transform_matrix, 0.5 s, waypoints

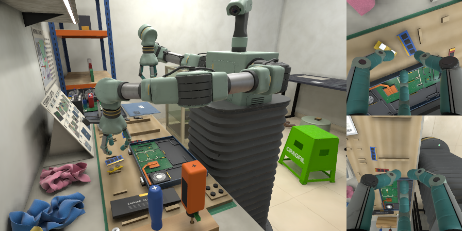R 349 -290 275, 0 0 -100, -87 50 0, 14, tips 0 -15 147, 13 8 147, -13 7 146. L 591 17 96, 1 -25 -97, 23 -94 25, 42, tips 0 29 147, 25 -15 147, -25 -15 147. Base. Camera 657 737 467, -37 -87 -33, -92 40 0
right matrix: -0.495 -0.869 0.000 0.349 -0.869 0.495 0.003 -0.290 -0.003 0.001 -1.000 0.275; gripper: 0.014; thumb: 0.000 -0.015 0.147; index: 0.013 0.008 0.147; middle: -0.013 0.007 0.146
left matrix: 0.972 0.233 0.006 0.591 0.227 -0.941 -0.252 0.017 -0.053 0.247 -0.968 0.096; gripper: 0.042; thumb: 0.000 0.029 0.147; index: 0.025 -0.015 0.147; middle: -0.025 -0.015 0.147
base: 0.000 0.000 0.000

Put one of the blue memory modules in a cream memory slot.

right matrix: -0.495 -0.869 0.000 0.349 -0.869 0.495 0.001 -0.290 -0.001 0.001 -1.000 0.274; index: 0.013 0.007 0.147; middle: -0.013 0.007 0.147
left matrix: 0.727 0.687 -0.012 0.594 0.649 -0.692 -0.316 0.007 -0.226 0.222 -0.949 0.084
